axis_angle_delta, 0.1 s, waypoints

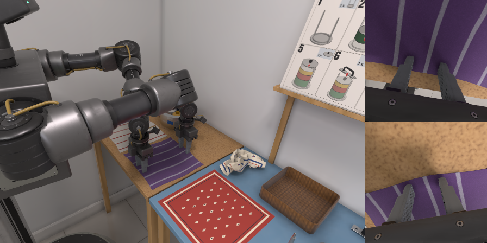R 600 -35 816, 0 0 -100, 8 -100 0, 40. L 380 -52 816, 0 0 -100, 8 -100 0, 40. Base. Camera 123 -697 1418, 49 72 -49, 84 -55 5

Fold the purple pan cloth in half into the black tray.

right position: 0.0 0.0 -0.5; rotation: 0.07 -0.27 -0.96 0.8
left position: 0.0 -0.1 -0.5; rotation: -0.25 -0.21 -0.95 0.6
base: 0.0 0.0 0.0
